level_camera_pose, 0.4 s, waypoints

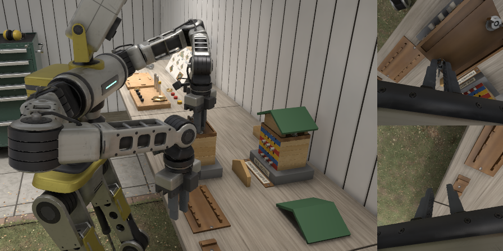R -15 534 695, 0 100 0, 60 0 80, 26. L 44 484 1070, 0 100 0, 63 0 78, 14. Base. Camera 666, 1 41 91, 100 -1 0
R496633424500600500560500580026 L511621517500600500563500578014 B500500500

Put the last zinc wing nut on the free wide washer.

L511621517500600500600500500009
